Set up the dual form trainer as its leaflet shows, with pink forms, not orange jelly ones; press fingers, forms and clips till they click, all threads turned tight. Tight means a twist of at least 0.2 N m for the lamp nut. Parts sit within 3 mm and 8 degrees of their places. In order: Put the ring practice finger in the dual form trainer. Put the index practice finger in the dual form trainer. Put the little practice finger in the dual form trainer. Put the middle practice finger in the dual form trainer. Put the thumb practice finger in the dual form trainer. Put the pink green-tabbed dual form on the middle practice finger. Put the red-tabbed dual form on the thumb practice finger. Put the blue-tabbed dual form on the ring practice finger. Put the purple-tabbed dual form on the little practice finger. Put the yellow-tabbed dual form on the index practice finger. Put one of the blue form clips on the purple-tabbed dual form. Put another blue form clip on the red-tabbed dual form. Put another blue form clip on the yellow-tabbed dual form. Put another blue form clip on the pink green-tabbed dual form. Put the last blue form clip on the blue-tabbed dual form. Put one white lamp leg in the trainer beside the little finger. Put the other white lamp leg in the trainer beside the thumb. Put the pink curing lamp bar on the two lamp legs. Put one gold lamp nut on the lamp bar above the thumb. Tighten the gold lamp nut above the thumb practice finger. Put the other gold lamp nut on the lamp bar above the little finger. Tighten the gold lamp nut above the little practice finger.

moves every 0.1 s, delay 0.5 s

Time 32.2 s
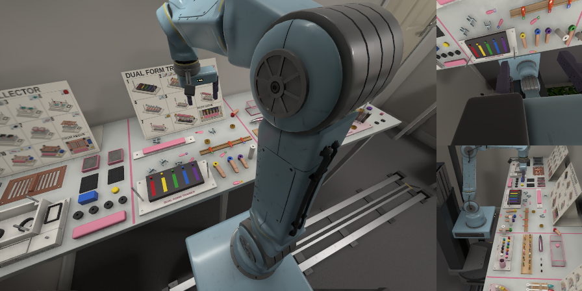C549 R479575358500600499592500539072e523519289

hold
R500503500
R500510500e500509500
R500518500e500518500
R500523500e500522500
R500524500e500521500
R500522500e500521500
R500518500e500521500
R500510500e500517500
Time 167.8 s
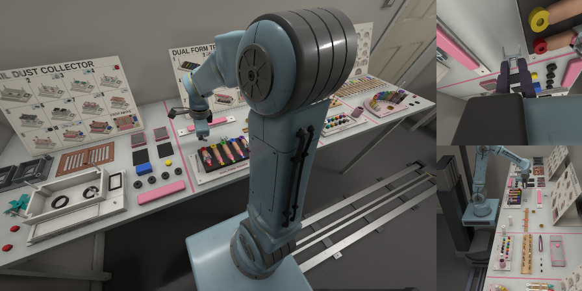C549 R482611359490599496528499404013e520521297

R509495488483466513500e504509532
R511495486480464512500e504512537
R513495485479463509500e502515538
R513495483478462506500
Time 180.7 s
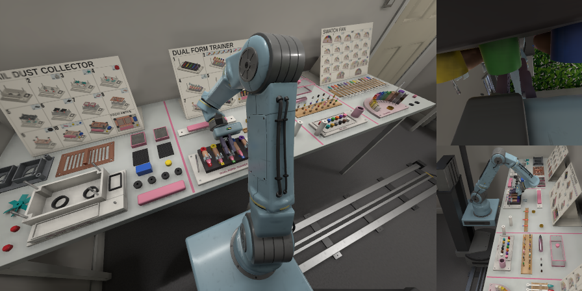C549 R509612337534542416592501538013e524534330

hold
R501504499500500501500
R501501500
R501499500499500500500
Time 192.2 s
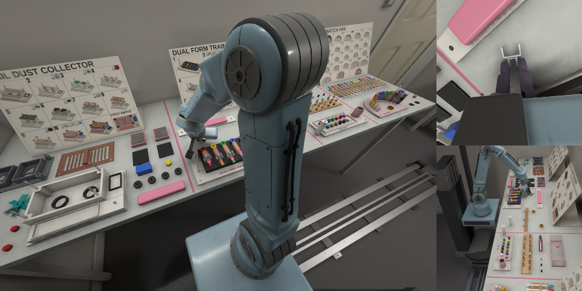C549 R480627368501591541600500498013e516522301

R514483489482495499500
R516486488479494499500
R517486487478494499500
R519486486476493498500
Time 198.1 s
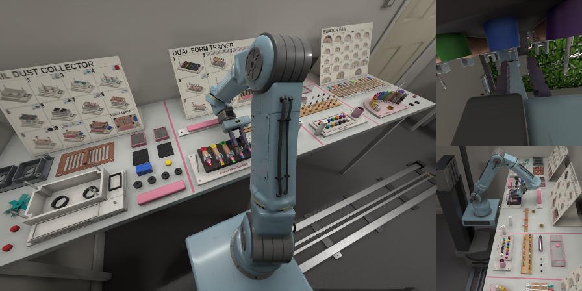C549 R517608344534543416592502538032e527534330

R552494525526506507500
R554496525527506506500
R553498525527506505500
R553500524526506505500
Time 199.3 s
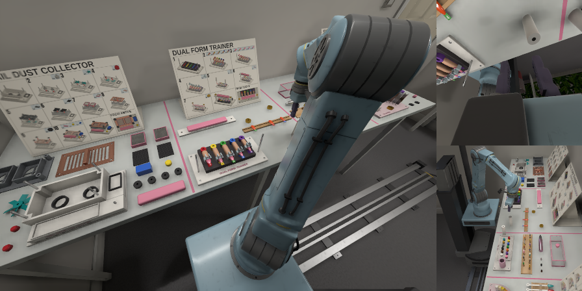C549 R574599374501599489599500515034e547524306

hold
hold
hold
hold
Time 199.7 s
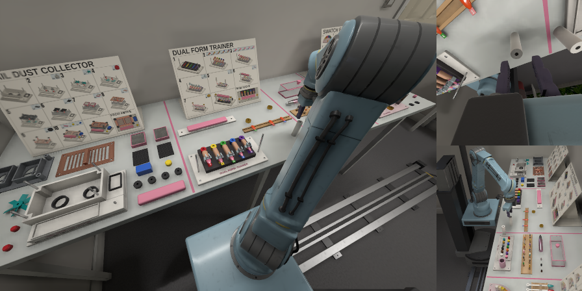C549 R580603377500600499599501513034e549524306

R500504500
R500509500
R500516500
R500521500
R501523500
R501520500
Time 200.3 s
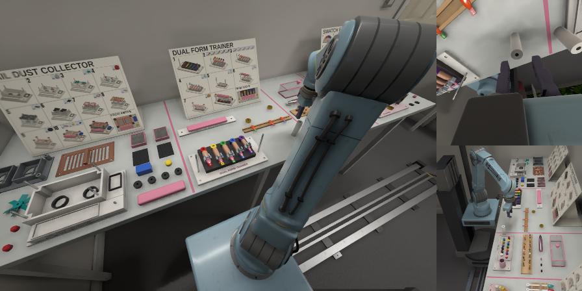C549 R580604377500600499599500513034e549524306

R501514500
R500508500
R500504500
hold
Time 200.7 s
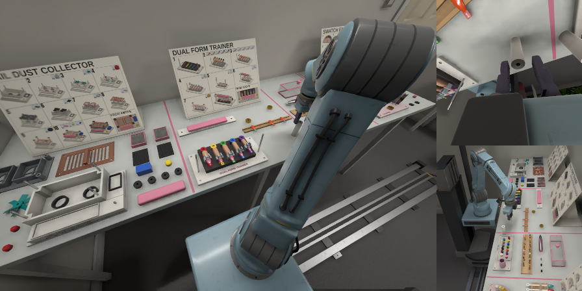C549 R580611376499600499599501513034e550525308

hold
R500500500500500500480
hold
hold
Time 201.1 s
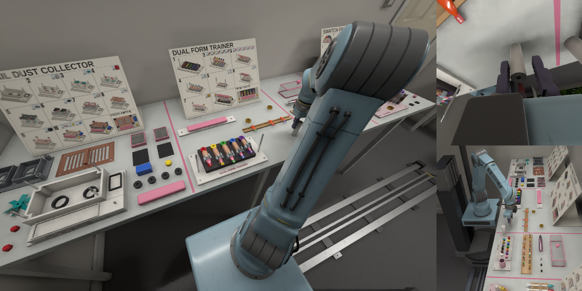C549 R580617376499600499599501513034e552526310

hold
hold
hold
hold
R500499500500500500490
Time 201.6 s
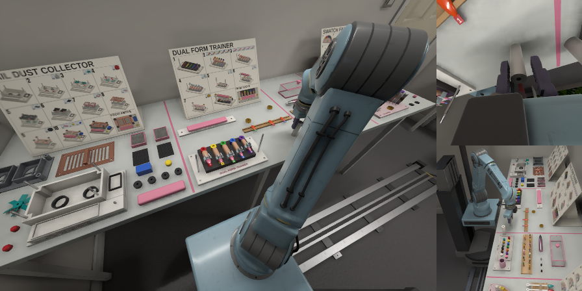C549 R580617376500600499599501513028e552526310

hold
hold
hold
hold
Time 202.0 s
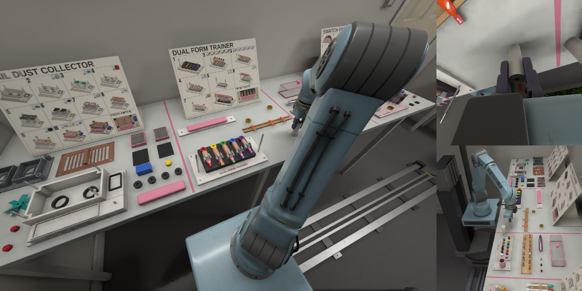C549 R580617376500600499599501513020e552526310

hold
R500494500
R499487499
R491476494
R482467489
R470461483
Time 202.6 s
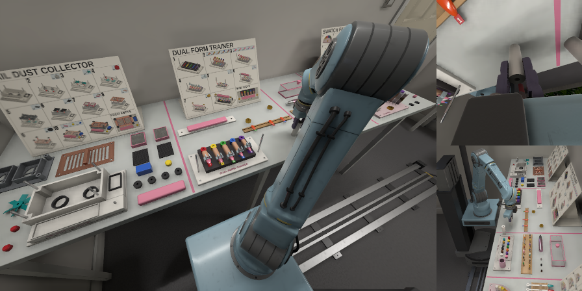C549 R580617376500600499599501513020e552526310

R462460477
R455461473
R453464472
R452468472
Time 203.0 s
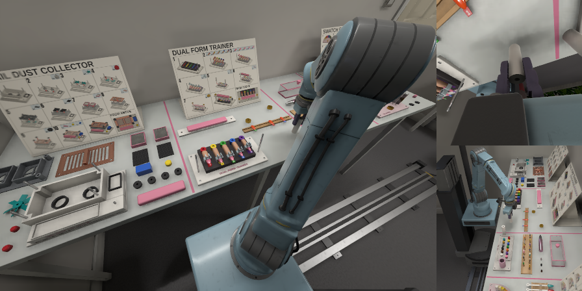C549 R577609375500600499599501513020e549525307

R452471471
R457480474
R465490479
R477500487e489501486
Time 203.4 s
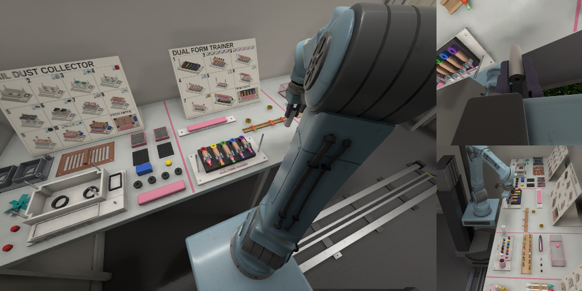C549 R560592365500600500599500513020e538519291

R488507493
R496506498
hold
hold
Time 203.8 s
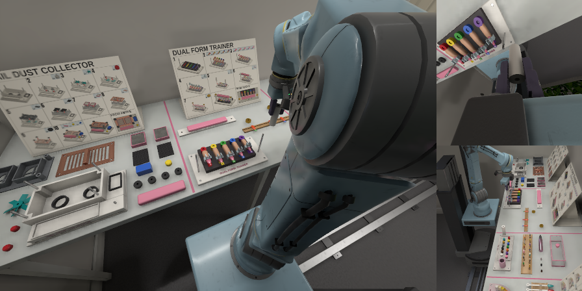C549 R541581353500600500599500513020e528518274

hold
hold
hold
hold
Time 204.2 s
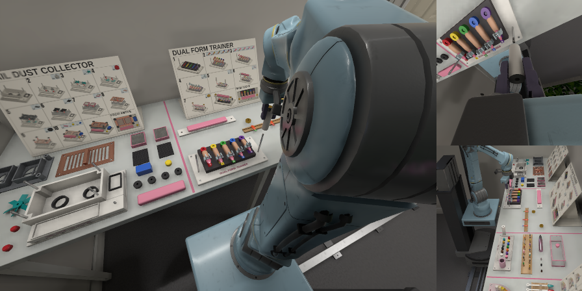C549 R536582350499600499599501513020e525518270

R500506500
R500513500
R500514500
R500512500
R500509500
R500506500
R500504500
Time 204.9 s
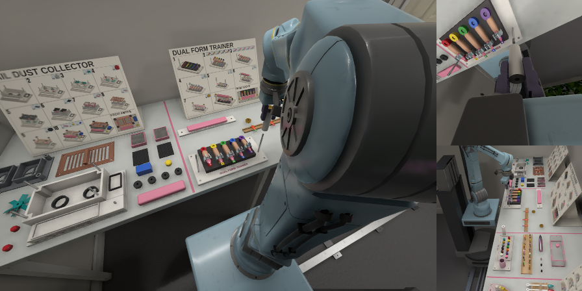C549 R536584350499600499599501513020e525518270

R500504500
R500503500
hold
hold
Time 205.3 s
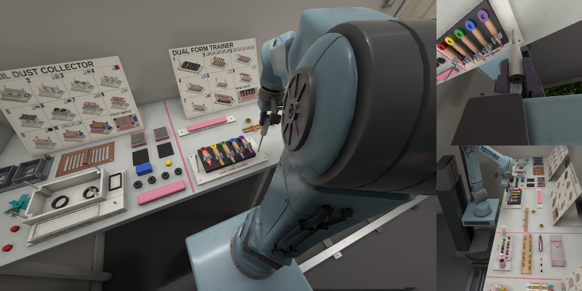C549 R536589350499600499599501513020e525518271

R500505500
R500510500
R500512500
R500511500
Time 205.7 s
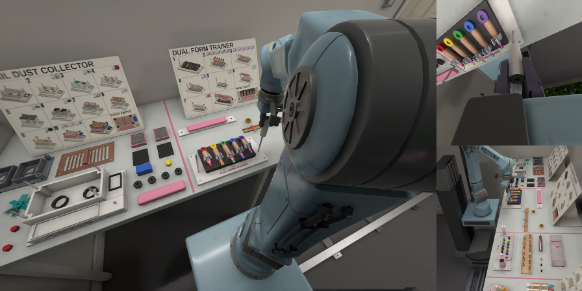C549 R536591350500600499599501514020e525518272

R500507500
hold
hold
R500506500
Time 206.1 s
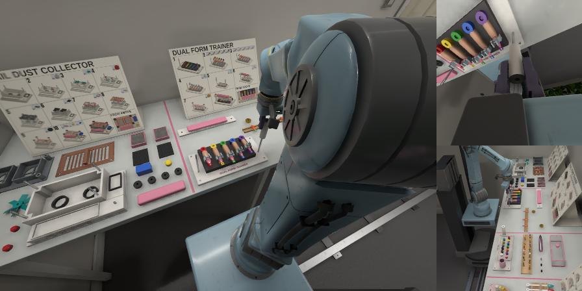C549 R536593350500600499599501514020e526518272

R500514500
R500524500
R500531500
R500530500
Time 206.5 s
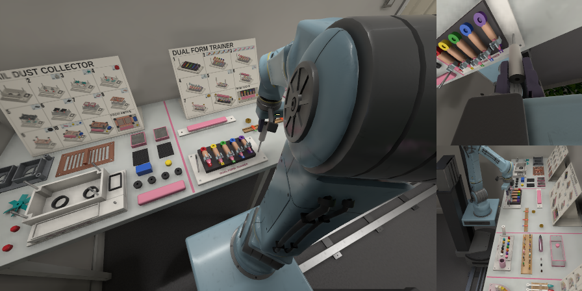C549 R536596350499600499599501514020e526518273

R500525500
R500516500
R500509500
R500504500
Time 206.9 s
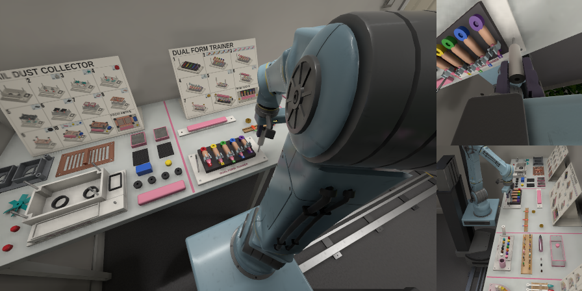C549 R536604350499600499599501513020e527518276

hold
hold
R500501500500500500511
hold
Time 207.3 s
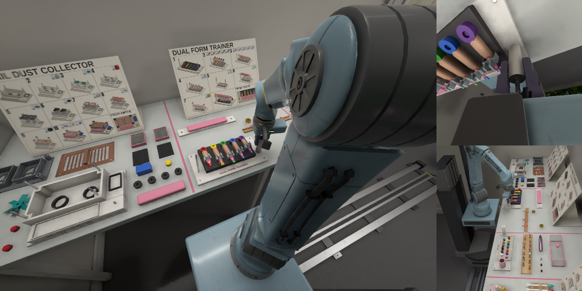C549 R536613350499600499599501513020e530518281

hold
hold
R499497500
R497492500
R497484500
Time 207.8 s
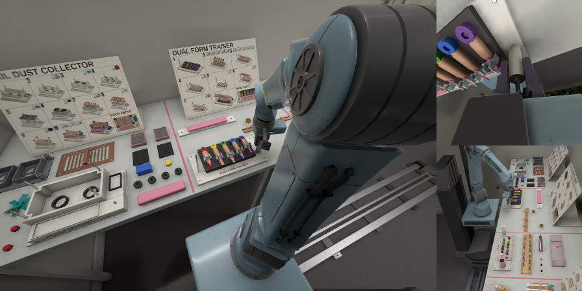C549 R536614350500600499599501513022e530518282

R498474500
R500469500
R502469500
R511474504500500500503
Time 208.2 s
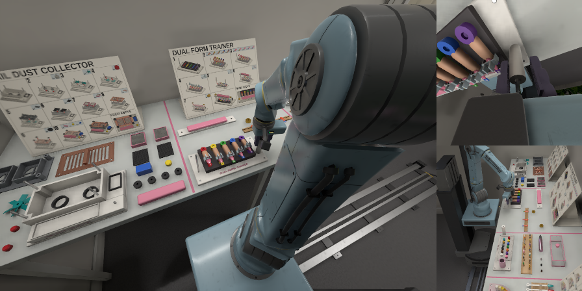C549 R536613350500600499599501513031e530518281

R524480509
R539486516
R551491520
R557496522
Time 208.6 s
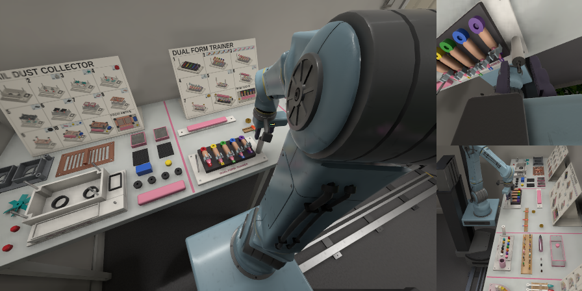C549 R535603350500600499599500513031e528518276

R560499523
R560502523
R562504524
R560507524e536512534
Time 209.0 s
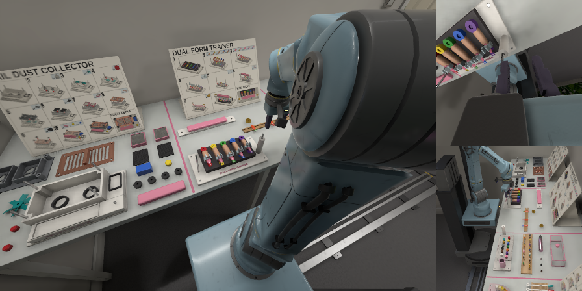C549 R545594354500600500599500513034e529518278

R560511523
R554514520
R543516518
R531516513
